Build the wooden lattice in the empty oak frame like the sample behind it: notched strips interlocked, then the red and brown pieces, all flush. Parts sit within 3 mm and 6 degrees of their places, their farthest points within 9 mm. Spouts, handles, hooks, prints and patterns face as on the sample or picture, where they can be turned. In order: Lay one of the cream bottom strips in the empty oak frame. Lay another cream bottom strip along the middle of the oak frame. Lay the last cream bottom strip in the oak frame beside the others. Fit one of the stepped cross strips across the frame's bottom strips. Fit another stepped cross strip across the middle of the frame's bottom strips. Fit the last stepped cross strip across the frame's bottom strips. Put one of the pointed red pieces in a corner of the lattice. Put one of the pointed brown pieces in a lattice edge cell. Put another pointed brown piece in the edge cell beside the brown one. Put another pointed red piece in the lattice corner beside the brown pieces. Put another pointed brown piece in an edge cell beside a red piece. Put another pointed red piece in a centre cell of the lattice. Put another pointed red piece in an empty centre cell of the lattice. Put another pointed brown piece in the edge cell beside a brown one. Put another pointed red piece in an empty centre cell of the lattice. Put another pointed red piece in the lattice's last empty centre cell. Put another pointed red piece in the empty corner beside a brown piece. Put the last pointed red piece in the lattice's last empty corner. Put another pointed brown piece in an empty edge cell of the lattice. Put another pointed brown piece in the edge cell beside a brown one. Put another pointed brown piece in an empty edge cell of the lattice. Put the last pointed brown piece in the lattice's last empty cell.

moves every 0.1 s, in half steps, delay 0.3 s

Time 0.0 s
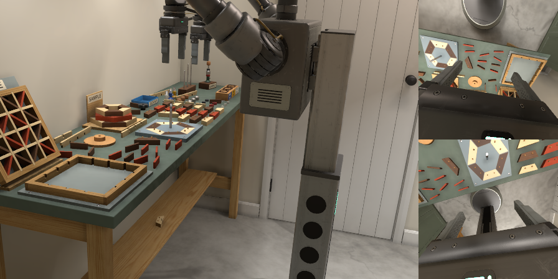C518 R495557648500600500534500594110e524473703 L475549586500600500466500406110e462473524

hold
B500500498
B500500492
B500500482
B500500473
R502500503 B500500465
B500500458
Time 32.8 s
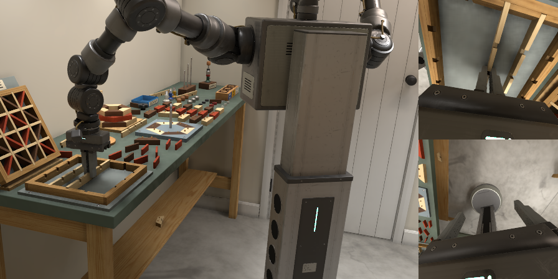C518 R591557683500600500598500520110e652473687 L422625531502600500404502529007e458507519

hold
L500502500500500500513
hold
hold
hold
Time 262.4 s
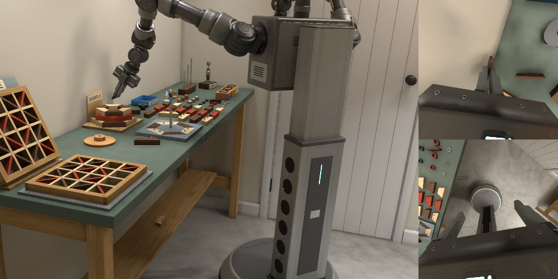C518 R586557772500600500591500543110e645473791 L401608731452587513584550477006e445501685

L512466409505446492500
L516490388505434492500
L519502378503430491500
L521504377505428490500
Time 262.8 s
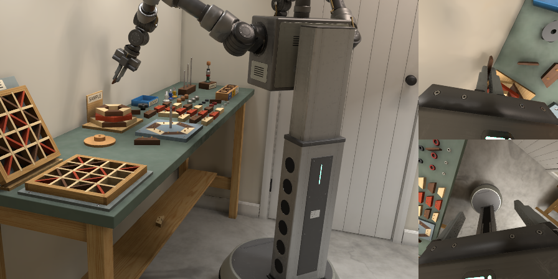C518 R586557772500600500591500543110e645473791 L402591723452588507587548492006e450489676

L522504376505428490500
L524504375505428490500
L523502378503428491500
L525502377502426489500
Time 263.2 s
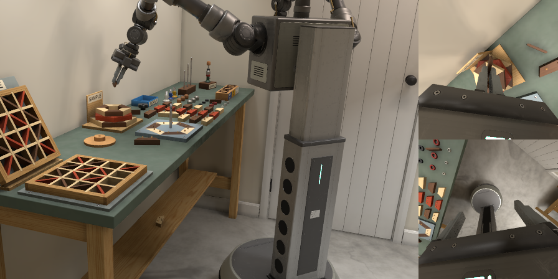C518 R586557772500600500591500543110e645473791 L406591699460591489583542536006e450487665

L525502379502428489500
L526504381505428490500
L524504382505430490500
L526506381505428490500
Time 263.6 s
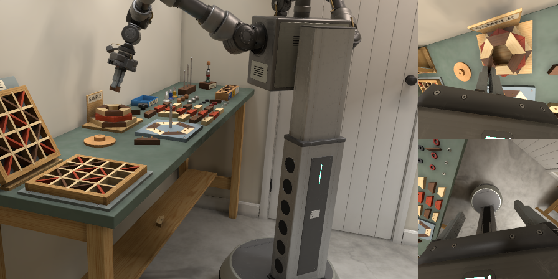C518 R586557772500600500591500543110e645473791 L411591674476594475558534574006e450488650

L525508384503430491500
L525510384505430492500
L523512388506430498500
L521514389505430504500
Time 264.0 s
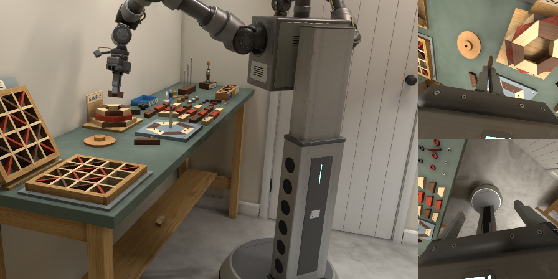C518 R586557772500600500591500543110e645473791 L417592651496596473517528594006e453491634

L521518389505430508500
L520520387507430510500
L519522390507430510500
L518522391505432508500
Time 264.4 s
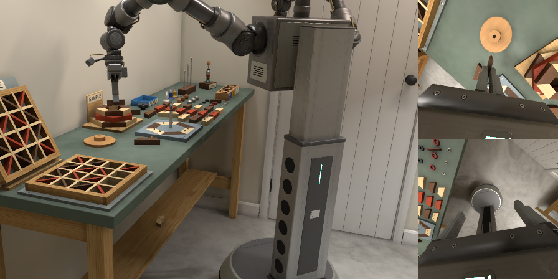C518 R586557772500600500591500543110e645473791 L421595628509597478470524593006e460492620

L518526391507432507500
L516526392505432508500
L516526392505432508500
L517524389505432508500
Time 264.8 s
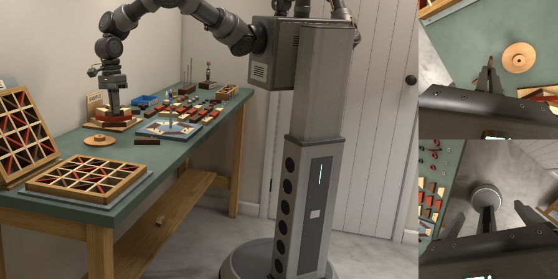C518 R586557772500600500591500543110e645473791 L425600606511599488428516568006e468494607

L517524389507432510500
L518524391507432510500
L516524392505432508500
L514524393505430508500
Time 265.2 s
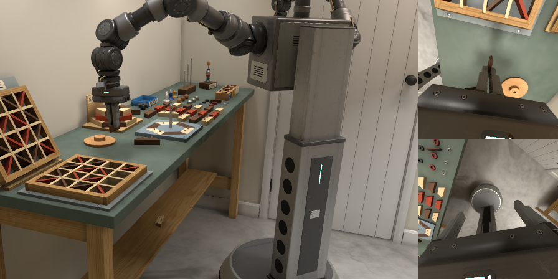C518 R586557772500600500591500543110e645473791 L428605583509600498404509527006e475501596

L511522407505432508500
L509520422505436508500
L507520441503456505500
L507524455501480502500
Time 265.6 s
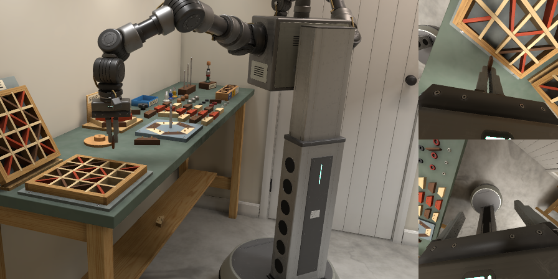C518 R586557772500600500591500543110e645473791 L432610562501600506402503478006e482511588

L503526472498494501500
L500526486
L501518494
hold
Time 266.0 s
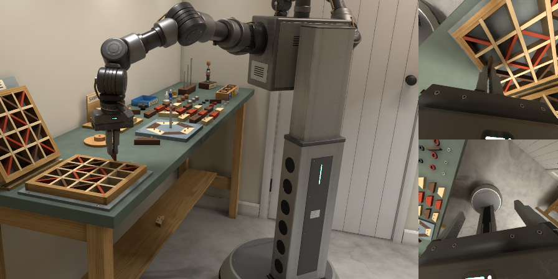C518 R586557772500600500591500543110e645473791 L433615550497600508411501454006e483521584

L502500499
hold
hold
hold
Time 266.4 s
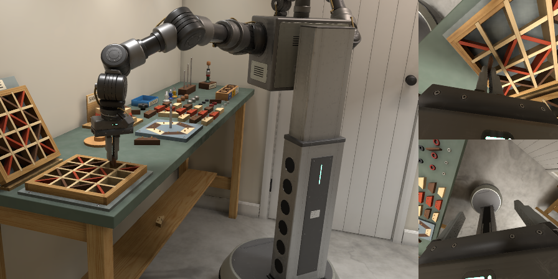C518 R586557772500600500591500543110e645473791 L433618549496600507412500453006e482524584

L500502500
L502506499
L502510499
L502510499
L502508496
L502508496496500498500
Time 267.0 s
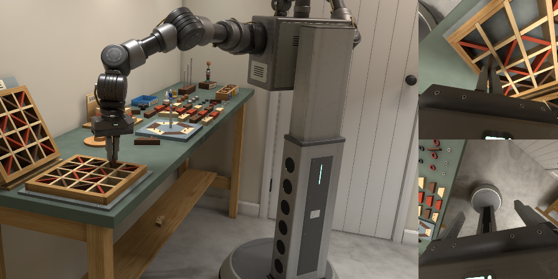C518 R586557772500600500591500543110e645473791 L433618549496600507412500453006e482525584

L501508497492500495500
L500510500492500495500
L499512503493500497500
L499514503494500499500
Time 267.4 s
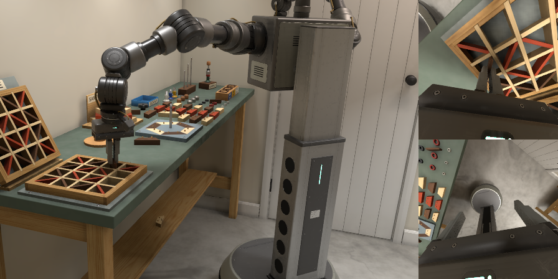C518 R586557772500600500591500543110e645473791 L434620548497600507412500453006e482526584

L499516503496500498500
L500516500
L498516501499500498500
L498516501
